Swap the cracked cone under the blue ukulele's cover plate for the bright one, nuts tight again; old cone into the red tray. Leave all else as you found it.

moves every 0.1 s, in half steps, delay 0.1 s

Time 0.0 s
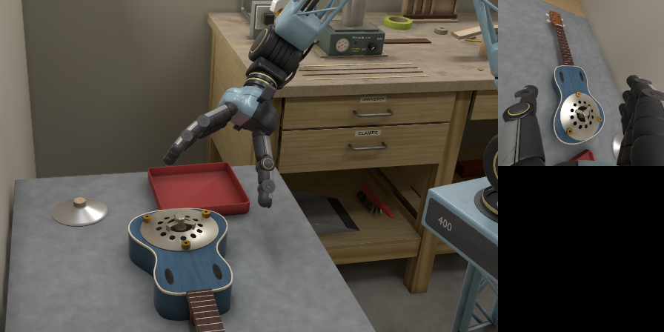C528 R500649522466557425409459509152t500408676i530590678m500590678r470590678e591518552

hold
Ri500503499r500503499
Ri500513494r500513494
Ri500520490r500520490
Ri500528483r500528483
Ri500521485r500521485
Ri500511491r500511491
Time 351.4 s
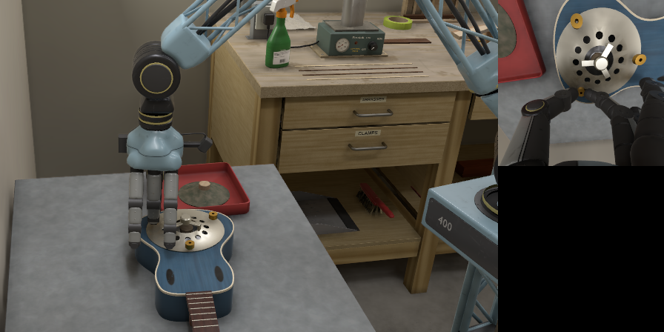C528 R469676532500600500501500400008t500483675i530607670m500515678r470607670e558533539

R500504500500592500500
R498504501500594500500
R499504502499596498500
R499504502499596498500
R500504500500596500500
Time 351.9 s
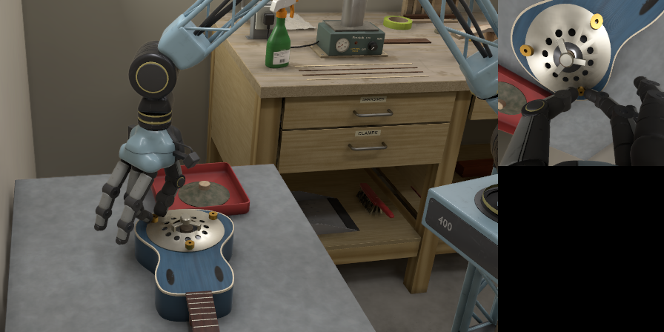C528 R469676532500600500427500432008t500483675i530600673m500515678r470600673e557532529

R502504499500596500500
R501504502499596498500
R502506499499596498500
R501506498500596500500
R501504498500594500500
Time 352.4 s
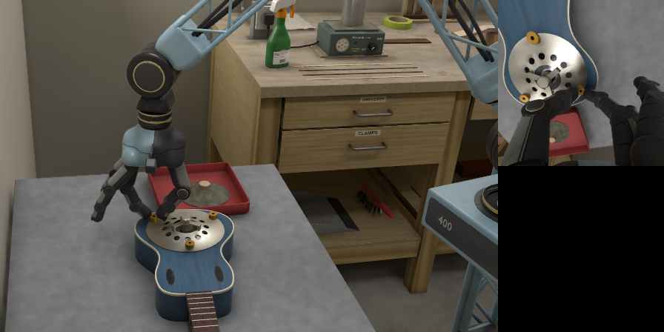C528 R469676533500600500401500511008t500483675i530600673m500514678r470600673e557532519

R500506500499594498500
R500506500499596498500
R499506496500596500500e495506466
R499504496500596500500
R500506500500596500500
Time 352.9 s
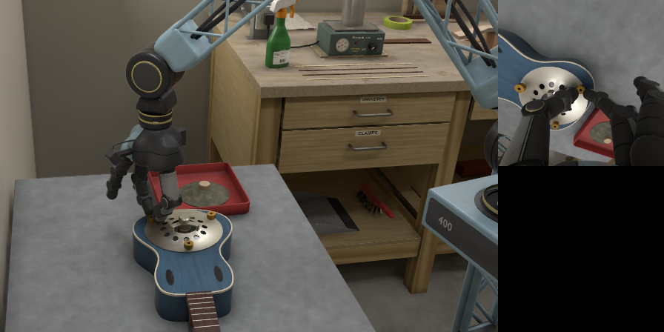C528 R469676533500600500442500582007t500483675i530600673m500514677r470600673e556533509

R498506499500594500500t500503499m500497499
R499504498500594500500
R498504501499596498500
R498504501499596498500m500498499
R499504502500594500500t500499502i500522486m500504502r500522486
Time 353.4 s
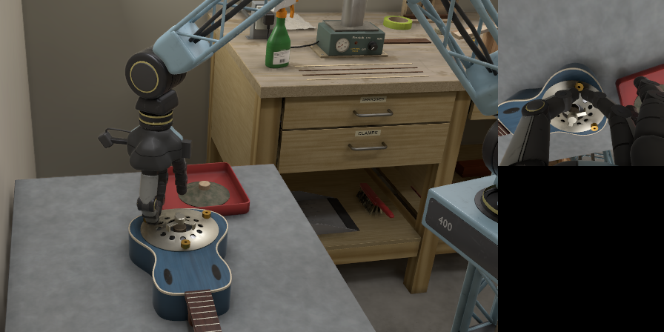C528 R469676532500600499523500597002t500485675i530600673m500510676r470600673e554535499

R499504502502582499500
R499504502502548499500t500498502i500518487r500519487
Ri500508493m500503501r500509493
R501506502500502500500
Rm500503501
